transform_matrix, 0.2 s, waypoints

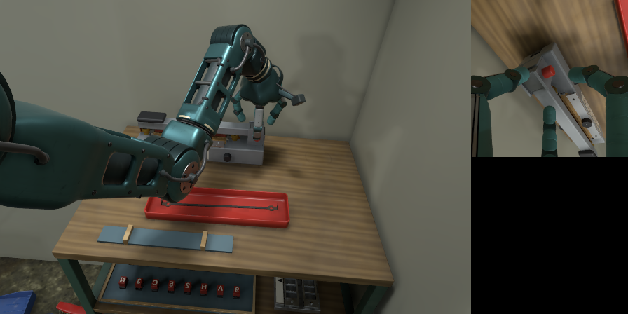R 583 -276 134, 18 -1 -98, -42 90 -9, 61, tips 0 -37 152, 31 18 152, -38 22 152. Base. Camera -88 -204 574, 78 -3 -63, 0 -100 4
matrix: -0.889 -0.419 0.182 0.583 -0.429 0.903 -0.013 -0.276 -0.159 -0.090 -0.983 0.134; gripper: 0.061; thumb: 0.000 -0.037 0.152; index: 0.031 0.018 0.152; middle: -0.038 0.022 0.152
base: 0.000 0.000 0.000

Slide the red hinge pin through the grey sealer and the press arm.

matrix: -0.869 -0.494 0.039 0.632 -0.494 0.869 -0.002 -0.197 -0.033 -0.021 -0.999 0.220; gripper: 0.091; thumb: 0.000 -0.053 0.152; index: 0.046 0.026 0.152; middle: -0.047 0.027 0.153
